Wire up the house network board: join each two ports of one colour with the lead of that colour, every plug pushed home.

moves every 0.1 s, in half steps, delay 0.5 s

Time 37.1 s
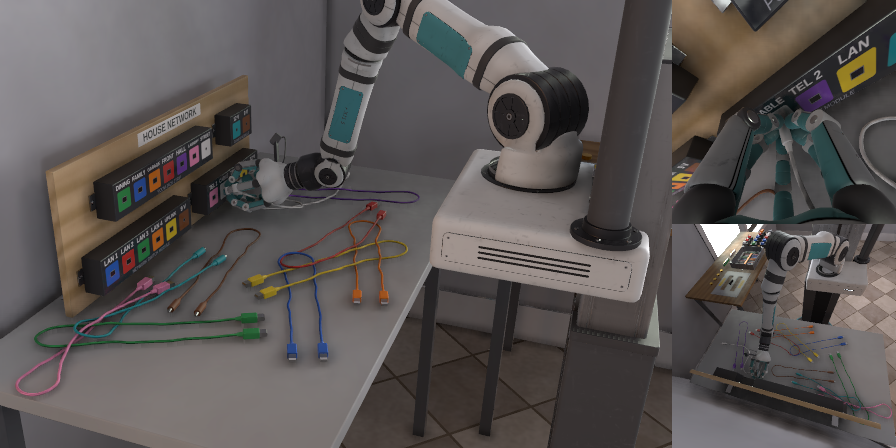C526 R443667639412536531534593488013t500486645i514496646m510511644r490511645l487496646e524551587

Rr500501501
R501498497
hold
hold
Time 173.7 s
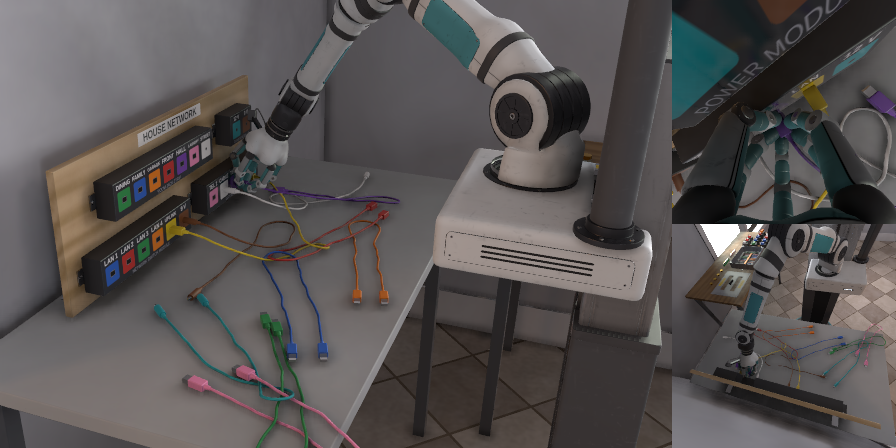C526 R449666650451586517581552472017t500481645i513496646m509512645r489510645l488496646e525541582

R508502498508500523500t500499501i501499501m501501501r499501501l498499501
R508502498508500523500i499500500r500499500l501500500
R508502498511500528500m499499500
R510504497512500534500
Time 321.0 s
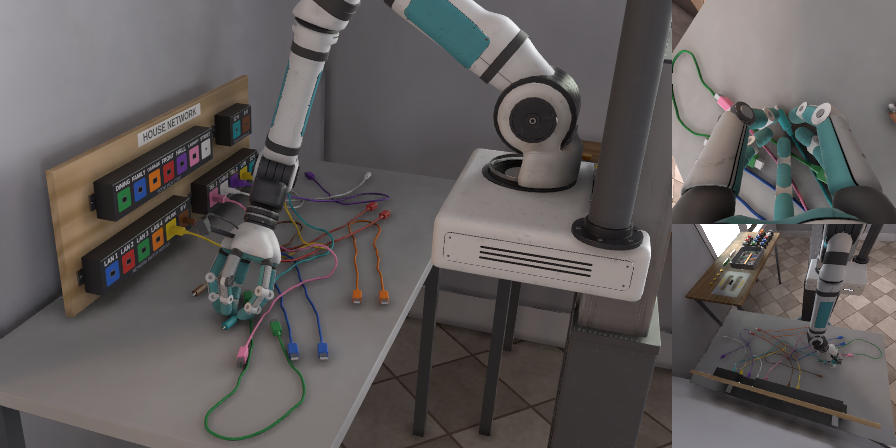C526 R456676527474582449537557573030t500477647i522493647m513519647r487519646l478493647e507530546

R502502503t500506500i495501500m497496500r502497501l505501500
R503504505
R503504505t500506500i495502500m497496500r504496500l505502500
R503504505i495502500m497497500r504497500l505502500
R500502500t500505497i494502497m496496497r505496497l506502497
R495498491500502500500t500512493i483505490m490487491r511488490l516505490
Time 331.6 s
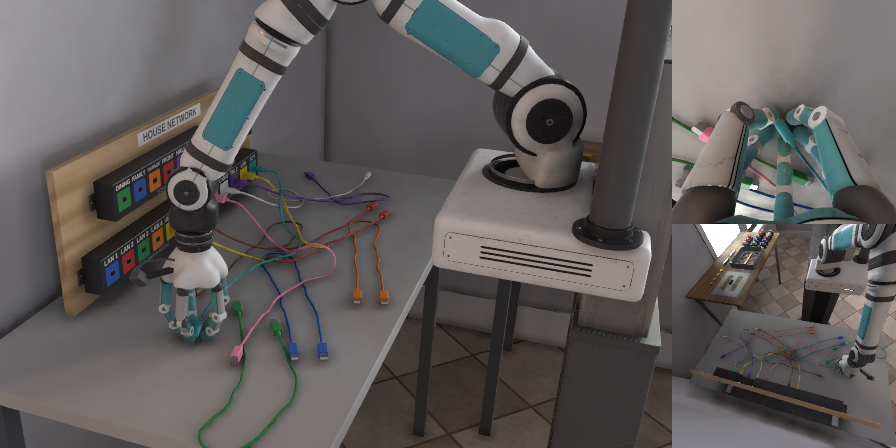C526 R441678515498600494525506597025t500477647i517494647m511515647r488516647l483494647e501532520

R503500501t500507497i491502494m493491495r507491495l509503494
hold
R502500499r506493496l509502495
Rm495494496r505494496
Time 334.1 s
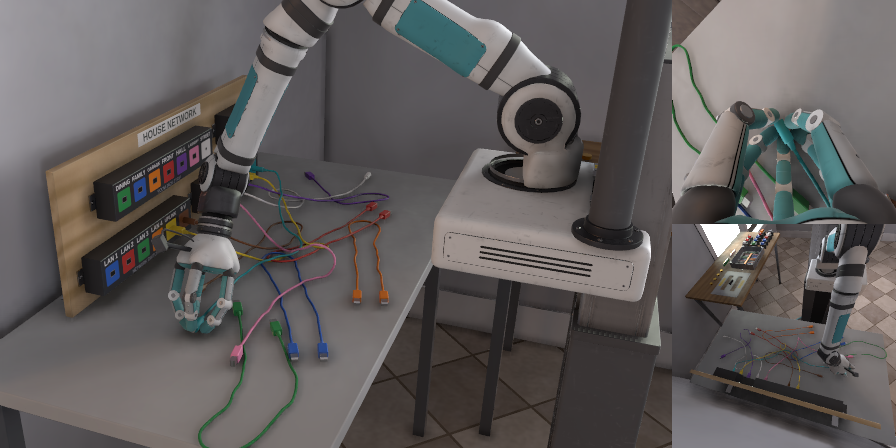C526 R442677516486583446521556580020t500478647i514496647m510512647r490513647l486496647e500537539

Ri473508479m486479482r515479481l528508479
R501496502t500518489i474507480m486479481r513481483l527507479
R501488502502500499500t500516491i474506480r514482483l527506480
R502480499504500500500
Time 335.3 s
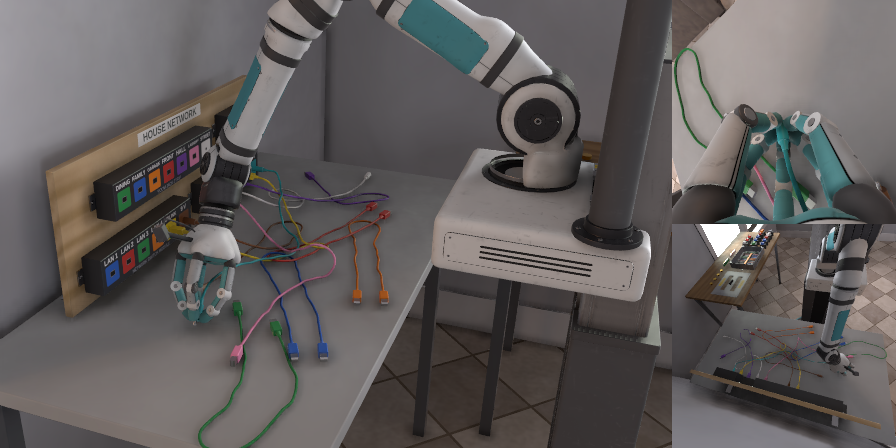C526 R442671517486584447521554581007t500483645i511498645m505507644r494507643l489497645e504531538

R504466523488502502500t500517489i471507477m485479480r515480481l529508477
R508434548478504505500t500519488i469507475m484478478r516479479l531509475
R510408568477510508500m484477477r517478478l531509474
R513400573479518507500
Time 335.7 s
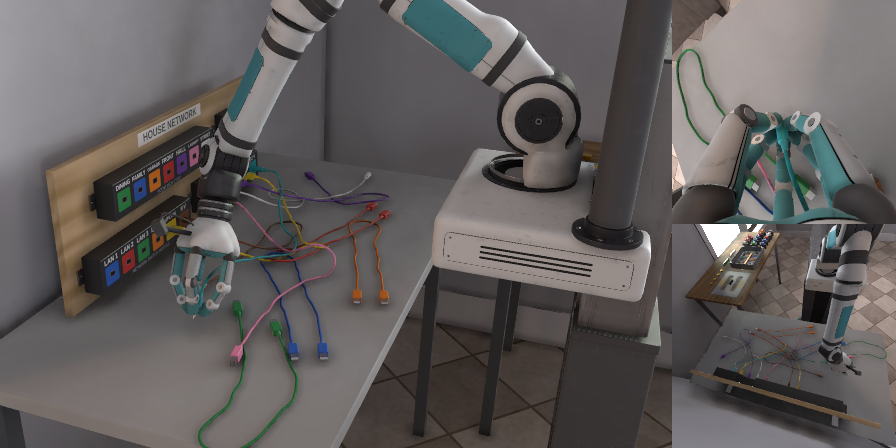C526 R442670517486585449521553582007t500483645i511498645m505507644r494507643l489497645e504531538

R517400580482526505500
R524408588487532505500
R534422598490538506500
R542436605491542505500
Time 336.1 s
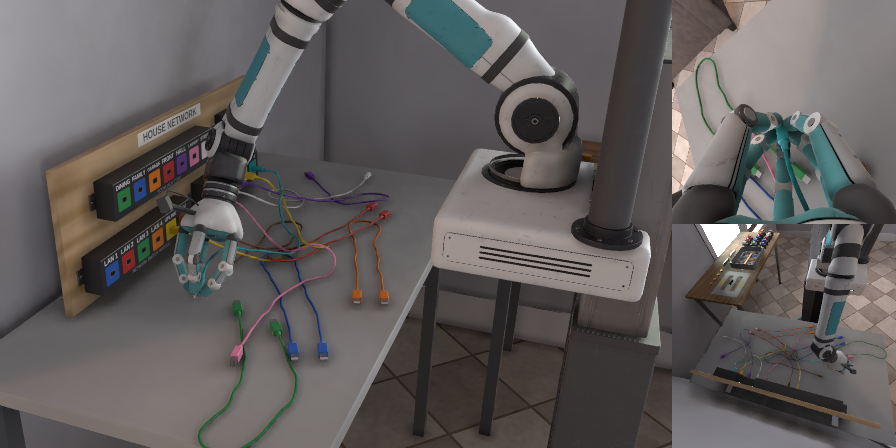C526 R443658526481577440522563574006t500483645i511498645m505507644r494506643l489498645e510526544

R545446610493546504500
R547450609496550505500
R550452610496550505500
R550454610496550505500
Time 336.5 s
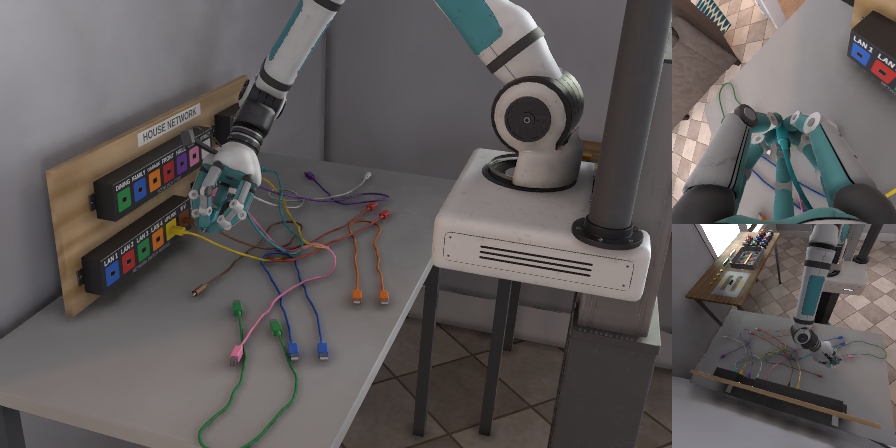C526 R447638545463569438535572560006t500483645i511498645m505507644r494506643l489498645e525515551

R546458612497550506500
R542464612497550506500
R539474616497550506500
R535484620499550507500
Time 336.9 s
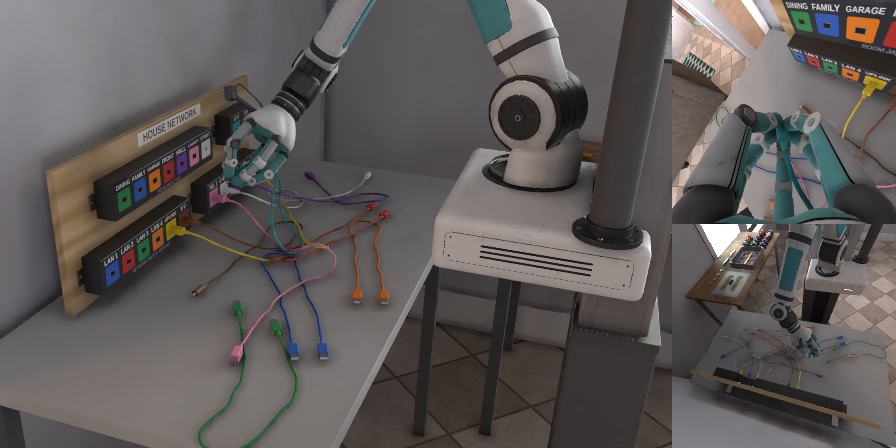C526 R456626569440565453551576540006t500483645i511498645m505507644r494506643l489498645e541507554

R531496622500550509500
R529504621500550509500
R527506622502548508500
R527508622502546508500
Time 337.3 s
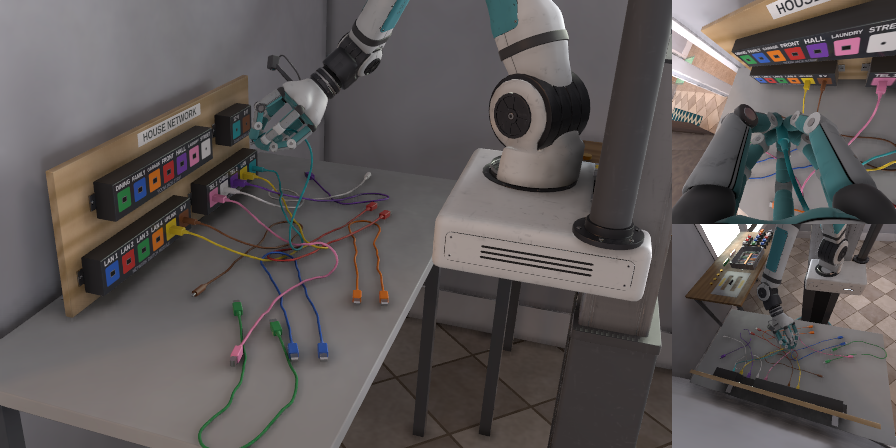C526 R465619595424561477558580517006t500483645i511498645m505507644r494506643l489498645e551504555

R522514623503540510500
R517524621504532511500
R503536617505520518500
R486548602508510523500t500520486i469509474
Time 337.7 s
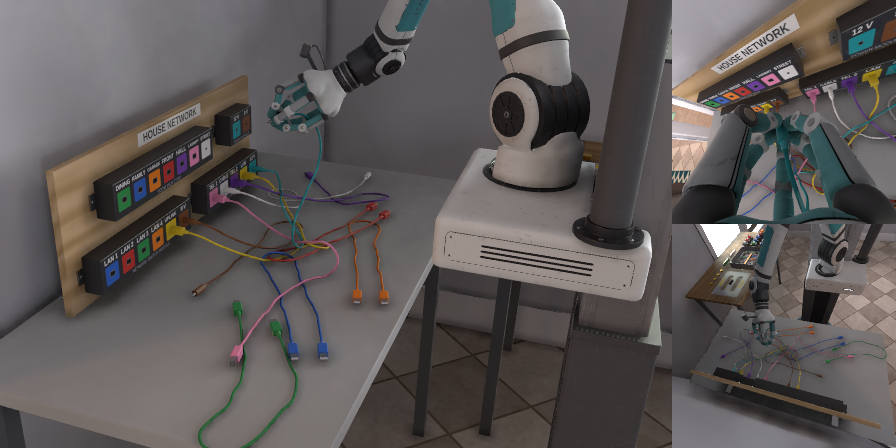C526 R471619623417555507555583495006t500483645i511498645m505507644r494506643l489498645e554506561

R450558542511504524500
R418558484510502522500
R411544472506500515500
R426530486504500507500
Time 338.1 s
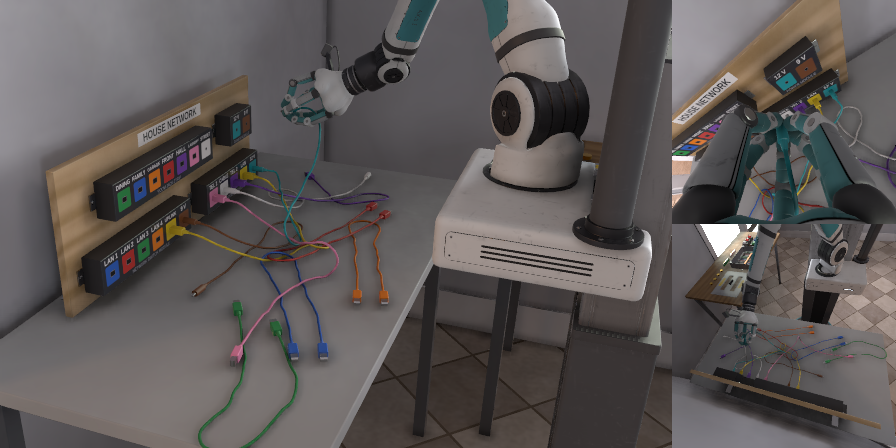C526 R474624650416547527544588485006t500483645i511498645m505507644r494506643l489498645e552515574

R450516500502500503500
R471508505
R488502502
R496500497
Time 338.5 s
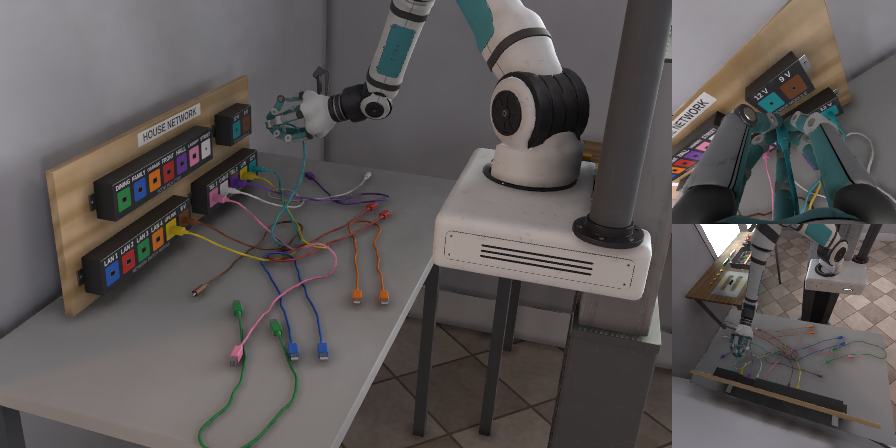C526 R460635654411532531531595489006t500484644i511498645m505507644r494506643l489498645e542529584

hold
R501498497
hold
hold
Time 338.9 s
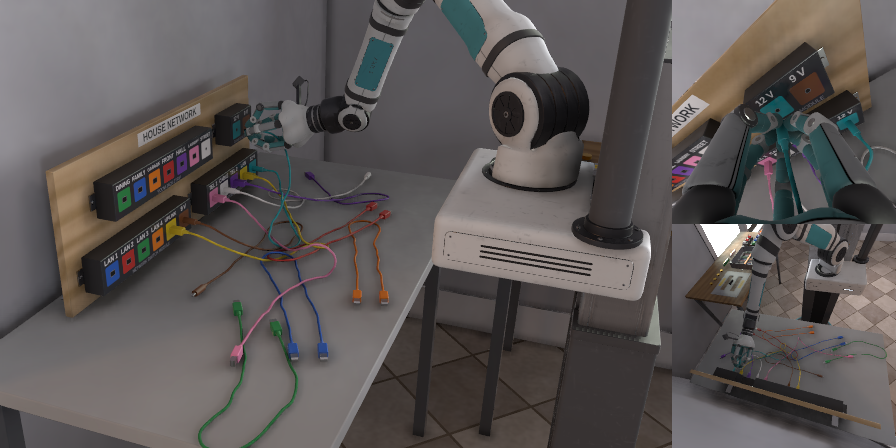C526 R452638655410531531529595490006t500484644i511498645m505507644r494506643l489498645e538534586

hold
hold
R502496495
hold
R501498497
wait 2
R492498502501500502500t500523484i465510469m481474472r519475473l535510469
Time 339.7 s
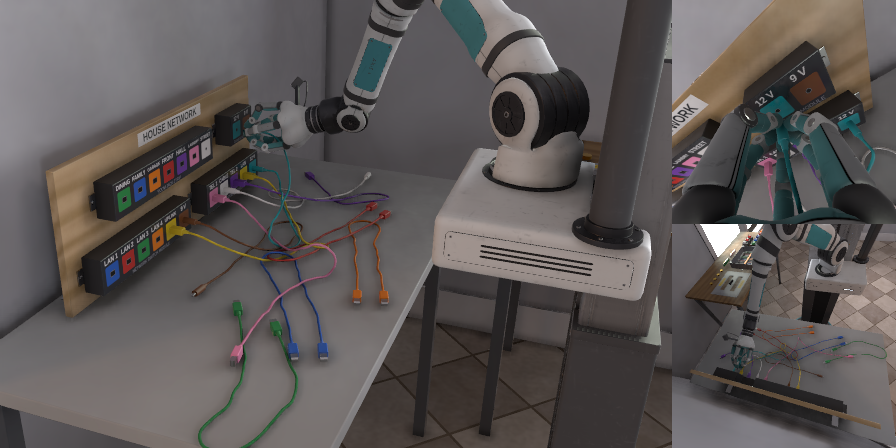C526 R452638655410531531529595490006t500484644i511498645m505507644r494506643l489498645e537534585

R482498505502500503500t500526481i463511464m480471467r521473468l538510464
R484498504i462511463m479471466r521472467l538510463
R490498503
R494498501
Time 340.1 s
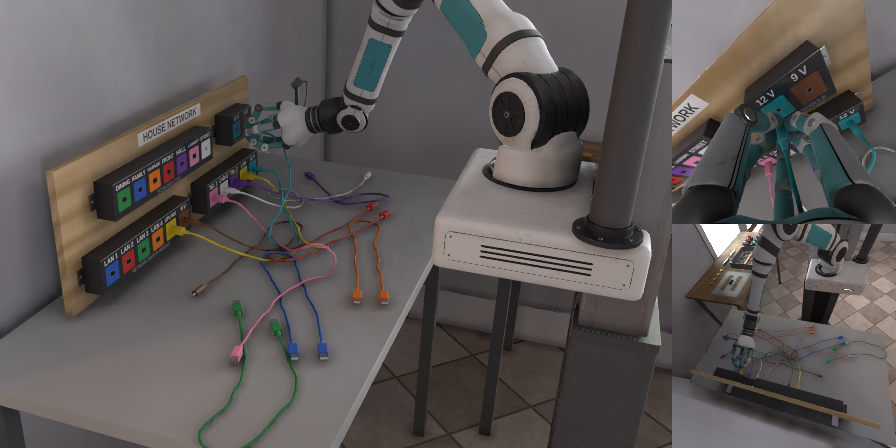C526 R452638654410531531529595490006t500484644i511498645m505507644r494506643l489498645e537534585

R496498500
R496498500
R494498501
R491498500501500502500
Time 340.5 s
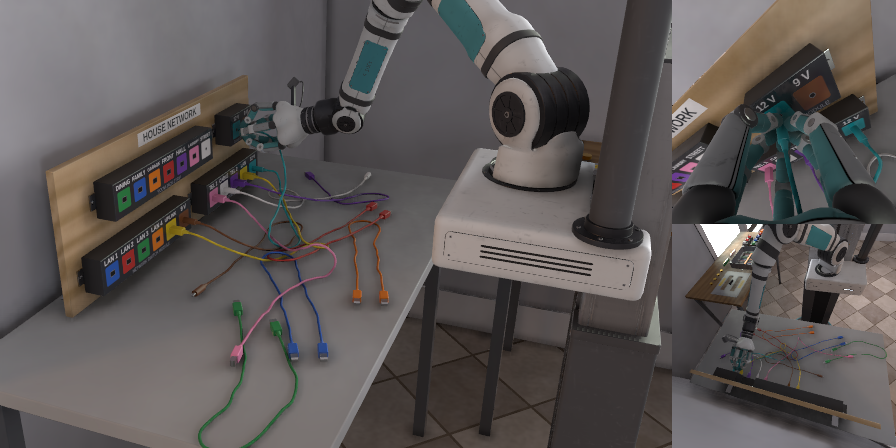C526 R449638656410529531528596490005t500484644i510498645m504506644r495506643l489498645e536536586

R491498500
R492498502
R490498503
hold
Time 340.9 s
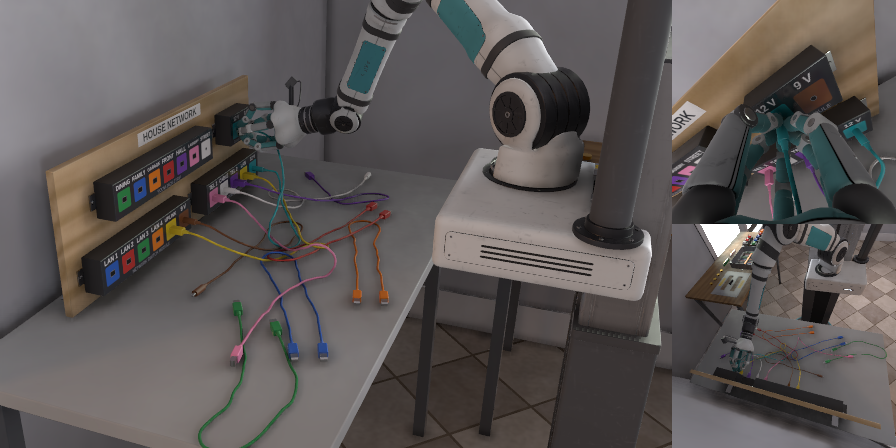C526 R448638656410529531528596490005t500484644i510498645m504507644r495506643l489498645e535536586

hold
R489498501
R488498502
R488498502501500502500
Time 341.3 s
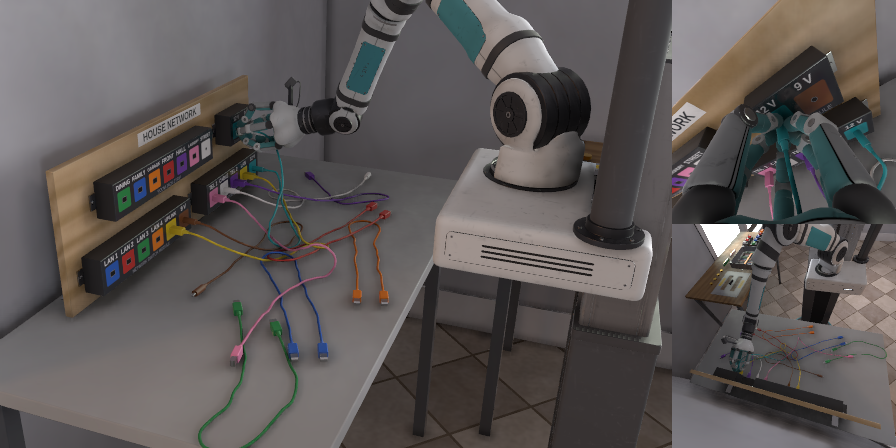C526 R447638656409528532527596491005t500484644i510498645m504507644r495506643l489498645e535537586

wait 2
R496498500t500522485i466509470m482474472r519475473l534509471
R502496499t500510495i484504490m491488491r509488491l516504490
R508496498t500499500i499500500m499500500r500499500l501500500
R513494495499500498500i501500500m500501500r500501500l500500499
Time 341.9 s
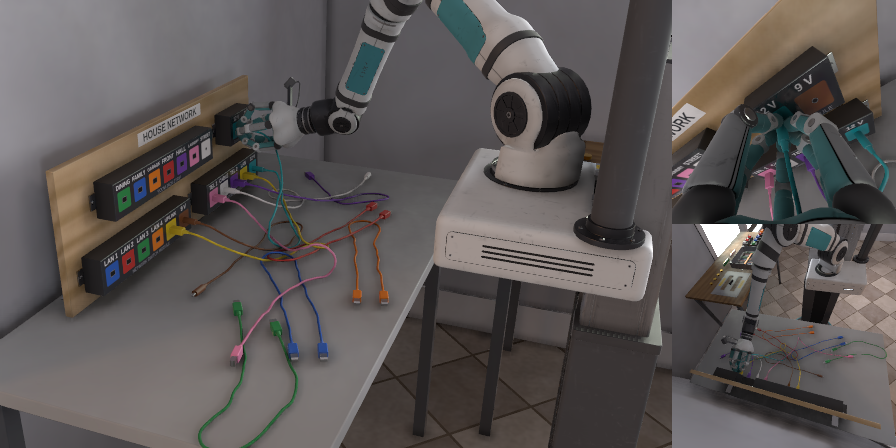C526 R447638656409528532526596491005t500484644i510499645m504507644r495506643l489498645e535537586

R514494492t500500499m500500499r500500499l500500499
R518494492501500497500
R518496492r501499499
R517496493499502498500m499499499r501499499
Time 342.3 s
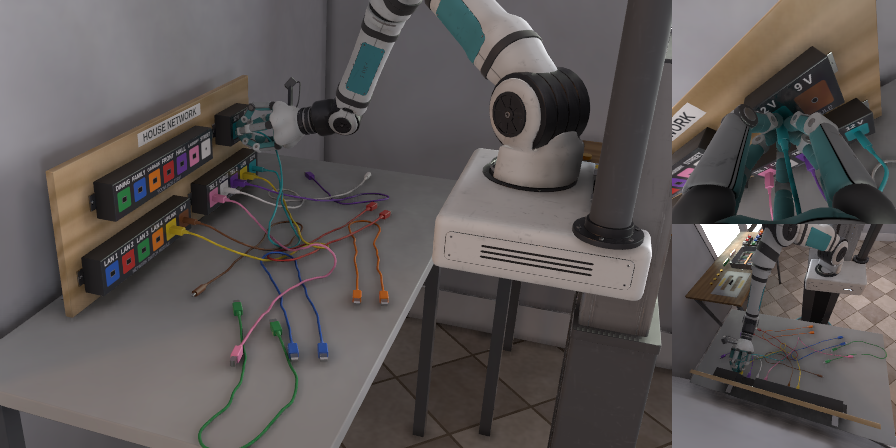C526 R448638656409528532526596491008t500483645i511498646m505507645r494507644l488497646e535537586

R516496491
R514496492499500498500
R509496495t500499500i499500499m500500499r500500499l501501499
Rt500498501i504498500m503504501r498505501l497499500
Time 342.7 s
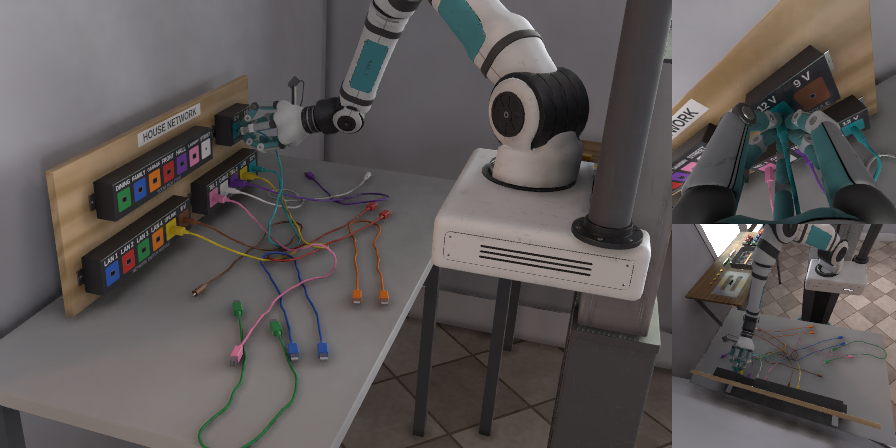C526 R451637655410529532528596491011t500482644i513497646m506509645r493509644l486496646e537534586

Rt500497502i505497500m504506501r497506502l496498500
R502498499t500498502m504505502l496498501
Rt500498502i499499501m501500502r499501502l501499501
Rt500503501i496501501m499498501r501498501l503501501
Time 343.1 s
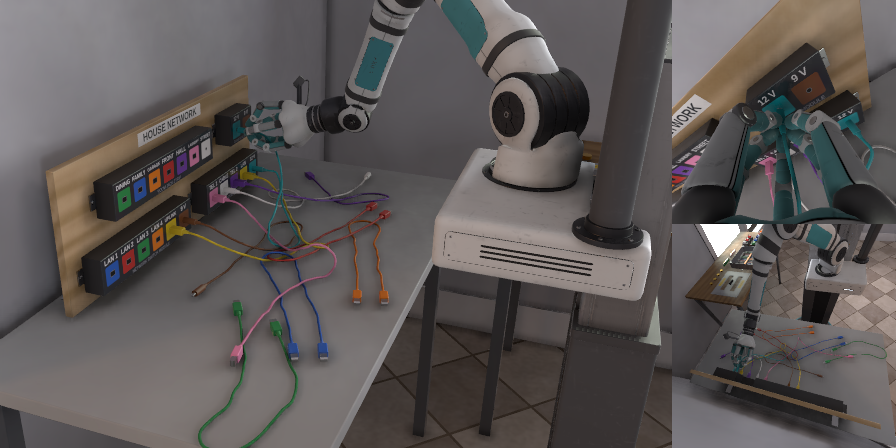C526 R453637654410531532529595490011t500482644i513497646m506509645r493509644l486496646e538533585

Rt500504500m498496500l504501500
Rt500505500i494502500m497495500r503496500l505502500
Rt500505500i494502500m497496500r503496500l505502500
Rt500505500i494502499m497496500r503496500l505502500
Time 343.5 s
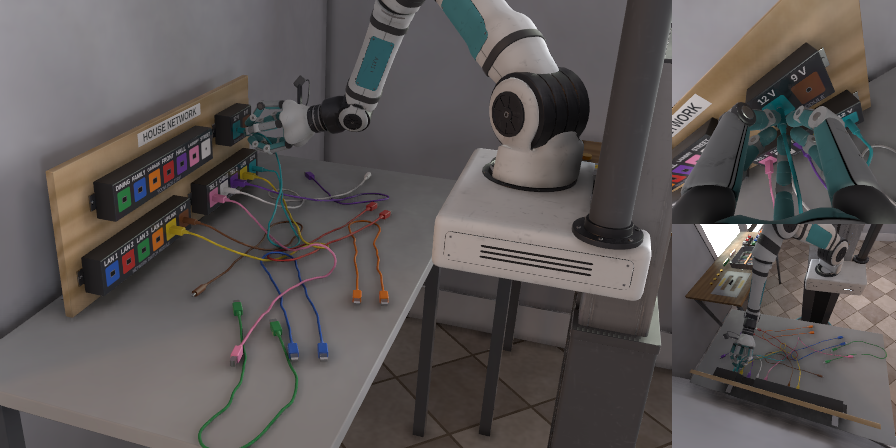C526 R453637654410531532529595490021t500480646i517495646m510514646r490514646l483495646e538533585

Rt500505500i498501499m496495500r503496500l501500500
Rt500505500m496494501r504495499l500500499
Rt500501499i496501498m495493501r502498498l503500498
Rt500515490i476508484m486480482r514481484l525508484
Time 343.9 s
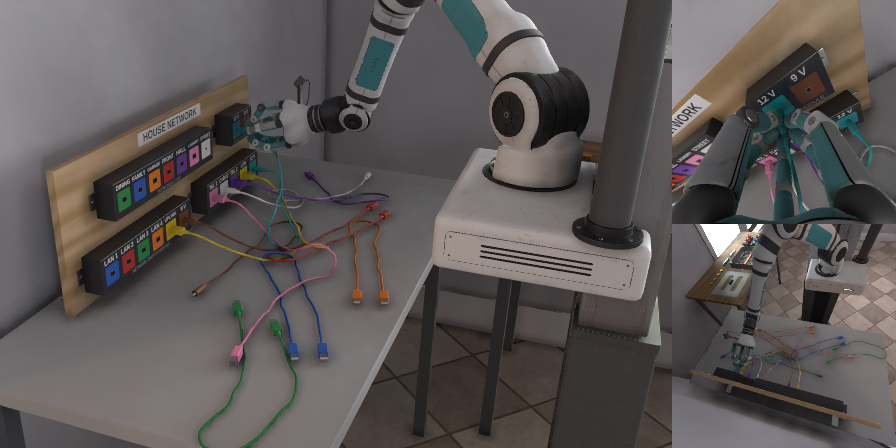C526 R453637654410531532529595490012t500484647i512496648m508510647r492511647l487496647e538533585

Rt500530476i458514462m475465456r525466461l542513463
Rt500538465i453516442m472460432r529460442l548515443
Rt500533469i454514444m472460437r528461443l546515444
Rt500533470m472461440l546514444
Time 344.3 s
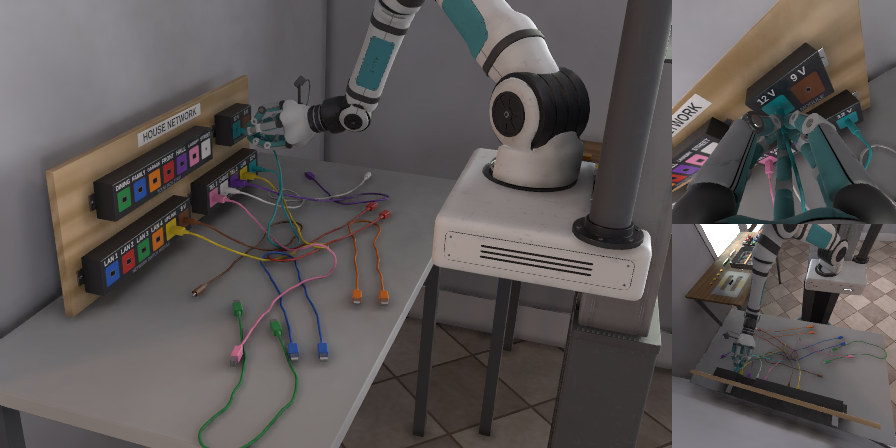C526 R454637654410531532529595490007t500487648i512496648m506509651r494509648l487496647e538533585

Rr528462444
hold
hold
R496504500
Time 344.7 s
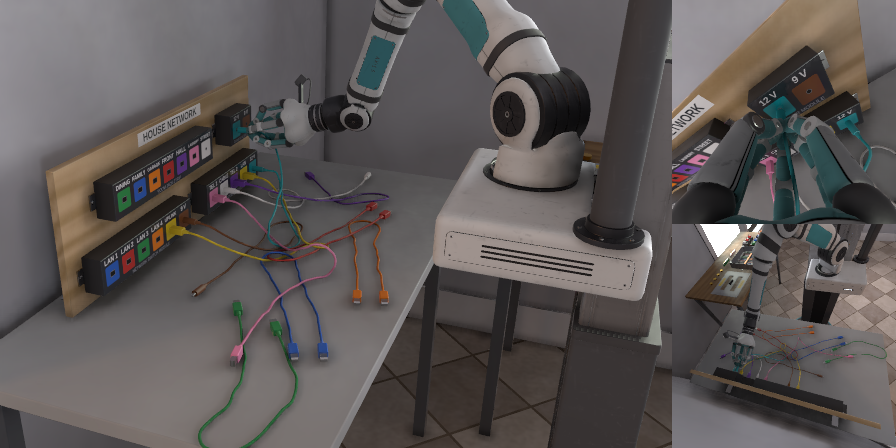C526 R454636654410530532528595490000t500493644i508499646m504507648r495507646l491498646e538533585

R494504501
R489504501
R484504504
R482504505
R480504504
R473504508
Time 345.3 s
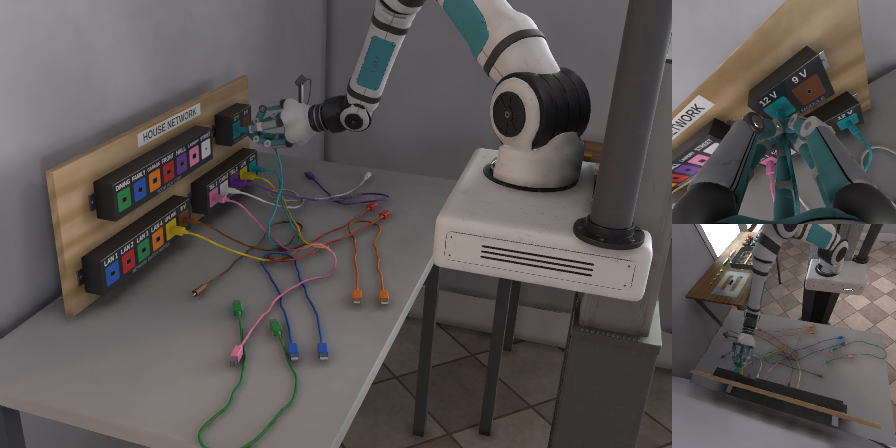C526 R454636654410530532528596490000t500493644i508499646m503507648r495507646l491498646e538533585

R467502511
R466500510
R463500511
R459498513
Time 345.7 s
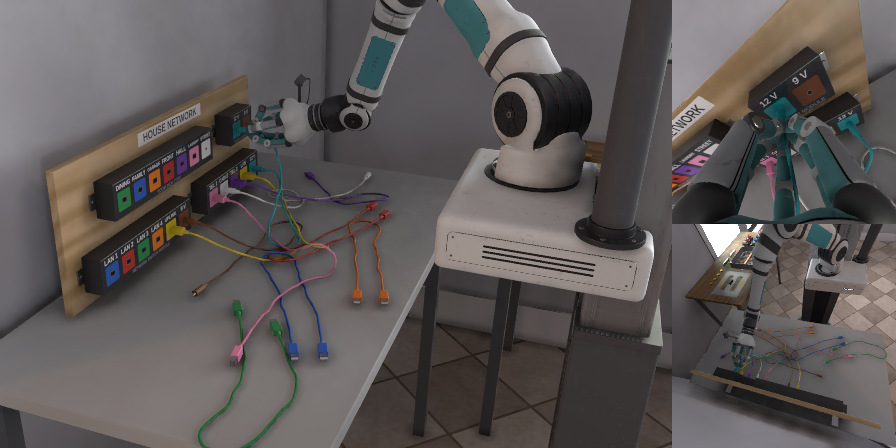C526 R453636654410530532528595490000t500493644i508499646m503507648r495507646l491498646e538533585

R456498515
hold
Rl546511445
hold
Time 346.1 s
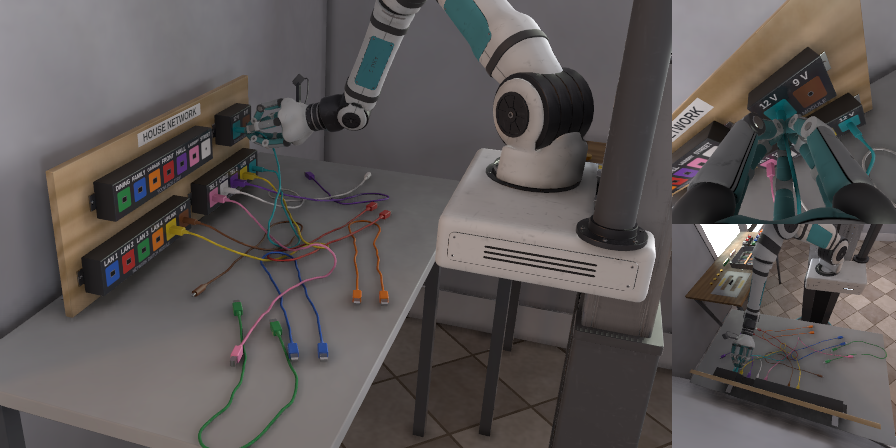C526 R452636655410530532528595490000t500494643i508500646m504508648r495508646l491499646e537534585

R455500514
R457500513t500530472i455512446m473459442r528460445l546511447
R466498510t500521482i464509463m478466459r522468462l537508464
R479498507t500501496i489501489m494488486r507489488l512501489
R490496503t500485503i511494500m508508497r493508499l490494500
R502496499t500482504i515492501m510511499r491511500l486493501
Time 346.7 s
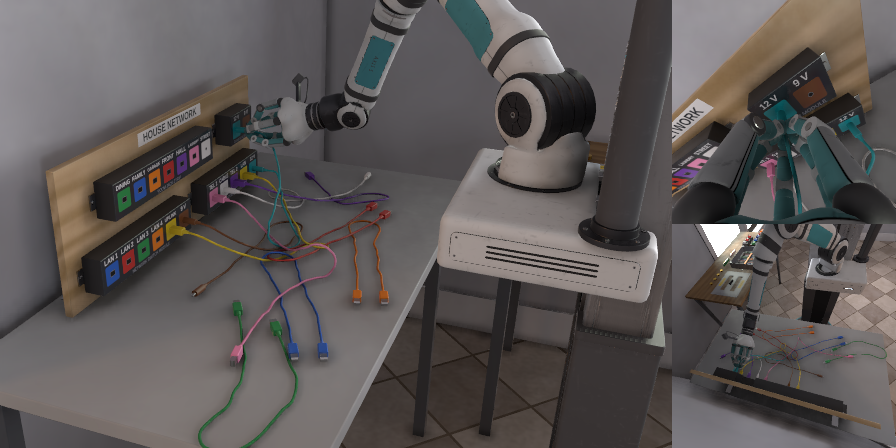C526 R452636655410530532529595489001t500494643i508500646m504509648r495509647l491500646e537534585

R507492496t500480506i517491504m510512501r490512502l484492504
R510494494t500490503i511495503m507508502r494508502l489495503
R517492493t500498501i503499501m502502501r498502501l497499501
R523488492498500497500t500502499
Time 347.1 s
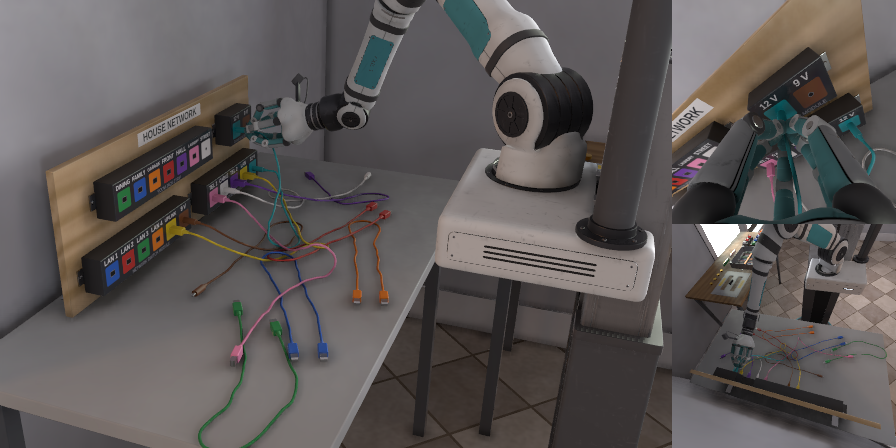C526 R452636655410531532529595490004t500492641i509500643m506509645r494509645l491499643e537533585

R528474489493500479500t500503499i498501500
R532460484486500462500t500502500m499499500r501499500
R536458482486500458500
R539466483487500464500l501500500
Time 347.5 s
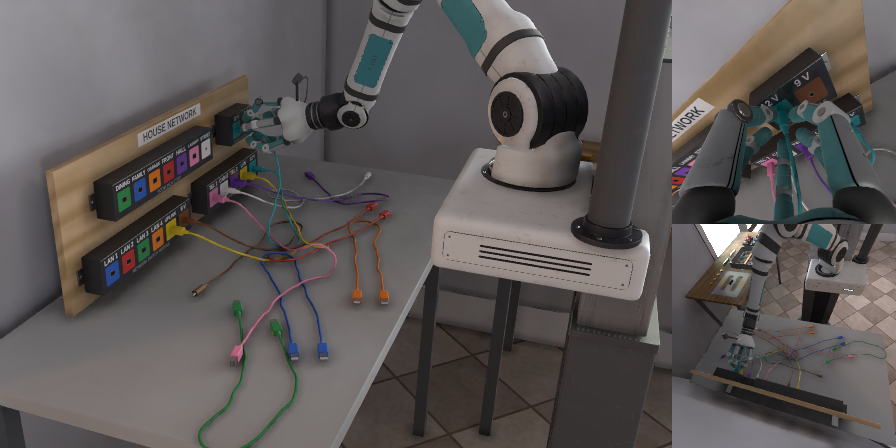C526 R454635654410531532529595490034t500474647i524492647m515520646r486520646l476492647e538531584

R540470485489500467500
R538472481490498469500
R531482444494484476500
R523494402495468482500
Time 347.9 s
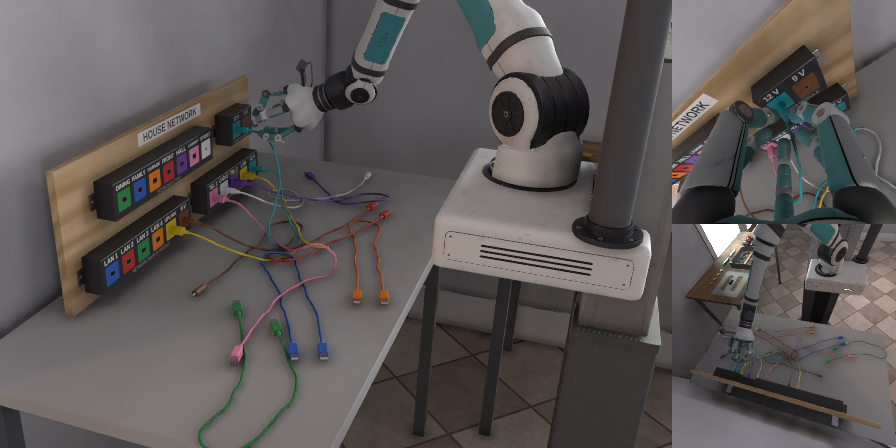C526 R461629652420552529549585482030t500477647i522493647m514519647r486519647l477493646e544519575

R510500378496458484500
R497502371498454485500
R489504369498452485500
R489504369498452485500
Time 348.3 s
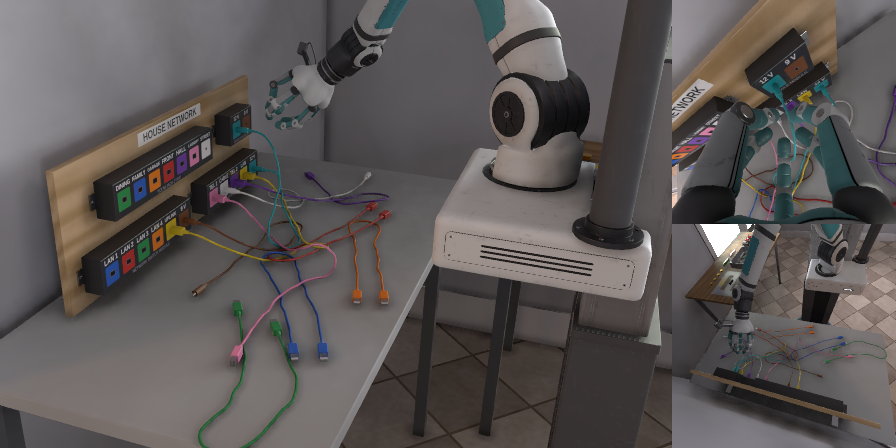C526 R469624645432570521567572480030t500477647i522493647m514519647r487519647l478493646e549511566

R490502371500452484500
R490502371501452486500
R489502369501452486500
R489502369504452486500
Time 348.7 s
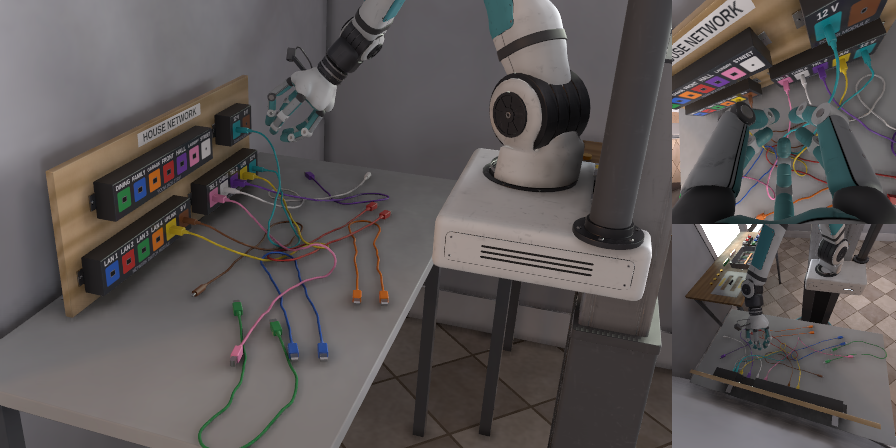C526 R469625618437578499578563503030t500477647i522493647m514519647r487519647l478493646e550505557

R489502369507452487500
R490502371507452487500
R491502372507454487500
R491502372508454489500
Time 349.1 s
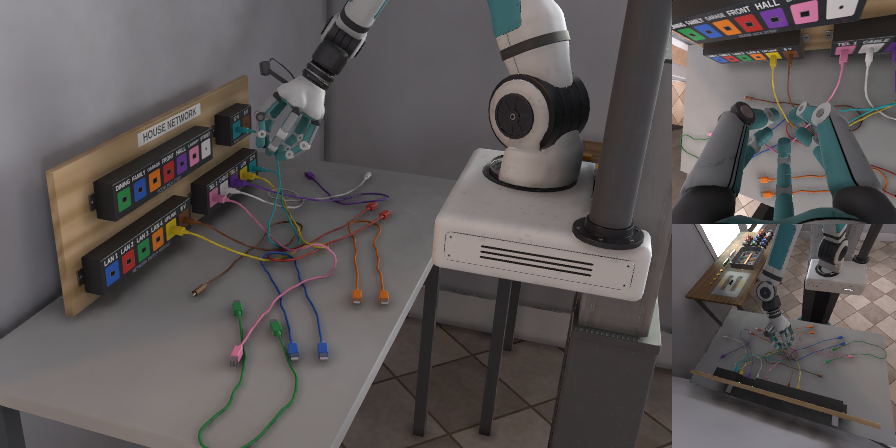C526 R467626589450585481579553532030t500477647i522493647m514519647r487519647l478493646e549502548

R490502371510454490500
R490502371511454491500
R491502372511454491500
R491502372510454494500
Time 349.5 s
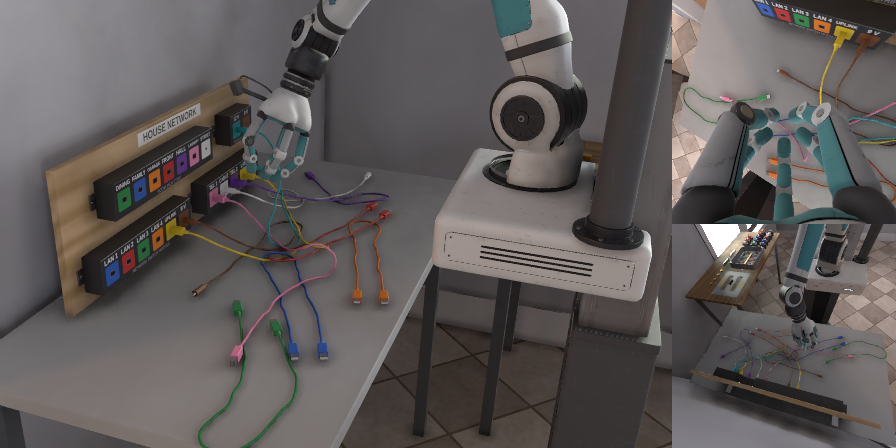C526 R465627561468590472567543561030t500477647i522493647m514519647r487519647l478493646e547500539

R492510374511454496500
R493522380511456496500
R493556405510466497500
R496592436506478499500
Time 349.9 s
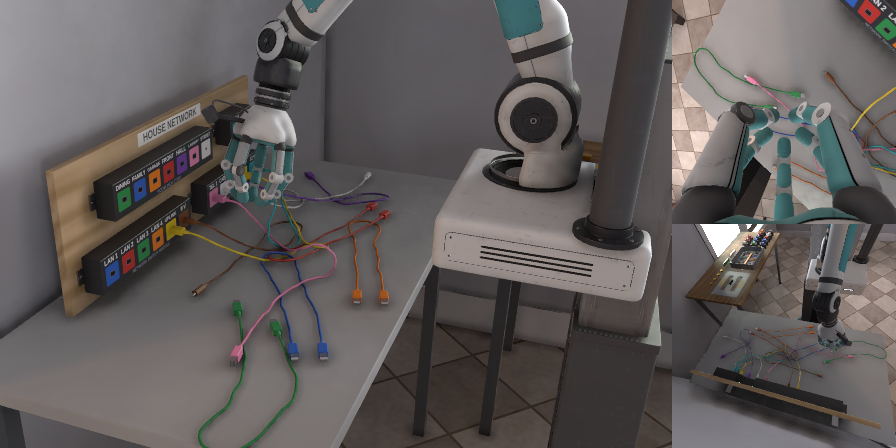C526 R463628533485595472544531584030t500477647i522493647m514519647r487519647l478493646e545500530

R499614469502488499500
R502620492
R502606503
R503580505499502503500
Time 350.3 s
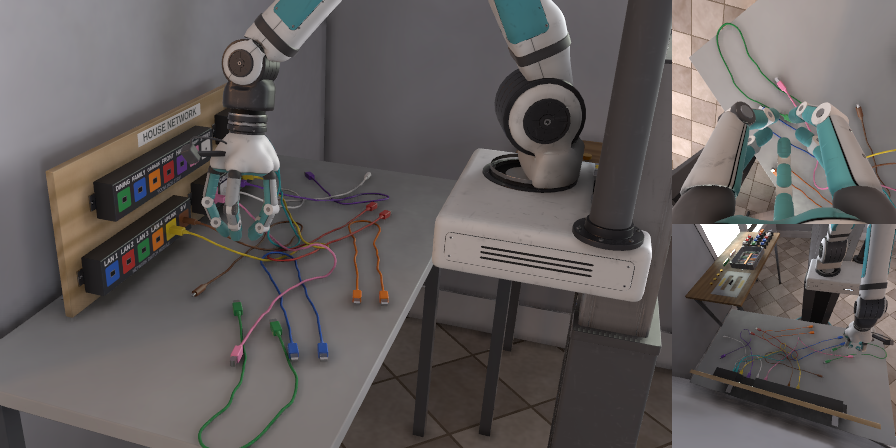C526 R461635507496598479517522596030t500477647i522493647m514519647r487519647l478493646e537502521

R505552504
R504532503
R502514503
R501504502
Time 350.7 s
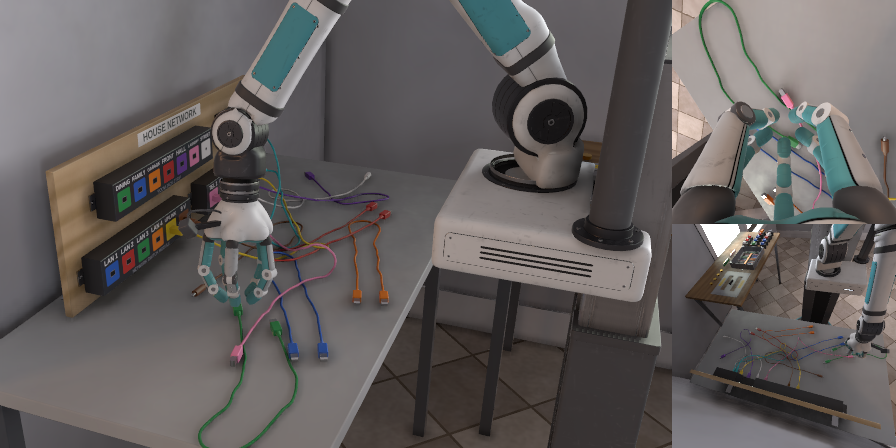C526 R461660503499598480511520597030t500477647i522493647m514519647r487519647l478493646e519513519

hold
hold
hold
hold
